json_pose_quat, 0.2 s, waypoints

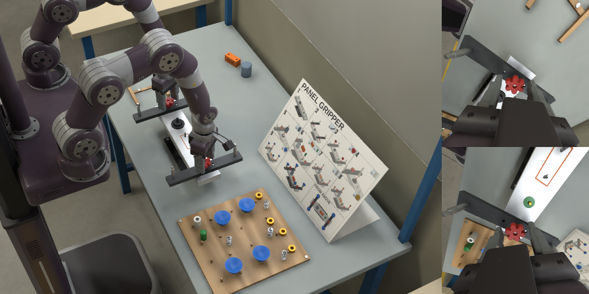R 413 -169 103, 0 0 -100, 77 64 0, 55. L 415 131 104, 0 -1 -100, 89 46 -1, 55. Base. Camera -42 -1218 1448, 29 60 -74, 90 -44 0
{"right": {"position": [0.413, -0.169, 0.103], "rotation": [0.001, -0.427, -0.904, 0.001], "gripper": 0.055}, "left": {"position": [0.415, 0.131, 0.104], "rotation": [0.001, 0.521, 0.853, -0.004], "gripper": 0.055}, "base": [0.000, 0.000, 0.000]}

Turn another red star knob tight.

{"right": {"position": [0.413, -0.170, 0.103], "rotation": [0.001, -0.380, -0.925, -0.003]}, "left": {"position": [0.414, 0.130, 0.104], "rotation": [0.000, 0.473, 0.881, 0.000]}}
